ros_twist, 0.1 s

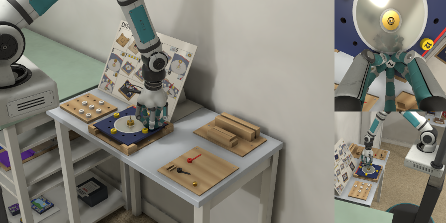R 533 18 46, -3 8 -100, 97 -24 -5, 15, tips 0 -16 146, 16 -5 146, 10 13 145, -9 12 145, -14 -5 145. Base. Camera -260 -1207 923, 50 71 -49, 81 -58 -1

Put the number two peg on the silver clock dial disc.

twist: {linear: {x: -0.009, y: -0.005, z: 0.001}, angular: {x: 0.00, y: 0.00, z: 0.00}}
gripper: {position: 0.000}
thumb: {thumb_x: 0.000, thumb_y: 0.000, thumb_z: 0.000}
index: {index_x: 0.000, index_y: 0.000, index_z: 0.000}
middle: {middle_x: 0.000, middle_y: 0.000, middle_z: 0.000}
ring: {ring_x: 0.000, ring_y: 0.000, ring_z: 0.000}
little: {little_x: 0.000, little_y: 0.000, little_z: 0.000}
cmd_vel: {linear: {x: 0.000, y: 0.000}, angular: {z: 0.00}}
